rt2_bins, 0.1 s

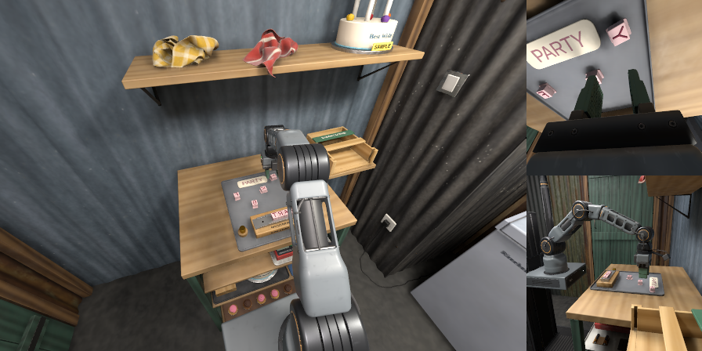R 619 -124 941, 0 0 -100, -17 -99 0, 38. Base. Camera 18 138 1523, 69 -25 -67, -34 -94 0

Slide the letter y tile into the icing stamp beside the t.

0 139 123 125 128 128 146 151 128 128 128
